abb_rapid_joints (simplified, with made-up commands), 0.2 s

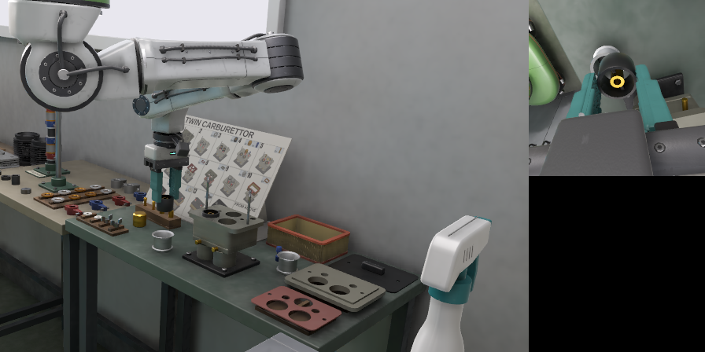R joints 26 97 -110 130 82 -70 20, 703 192 929, 1 0 -100, 99 -10 1, 39. Torso joints 436. Base. Camera -104 -782 1306, 75 62 -24, 65 -75 8
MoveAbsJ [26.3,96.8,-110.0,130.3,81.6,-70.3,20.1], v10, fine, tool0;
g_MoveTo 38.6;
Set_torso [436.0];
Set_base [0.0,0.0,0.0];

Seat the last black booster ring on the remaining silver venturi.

MoveAbsJ [33.1,101.2,-106.4,136.9,85.7,-70.7,20.2], v300, fine, tool0;
g_MoveTo 28.8;
Set_torso [434.0];
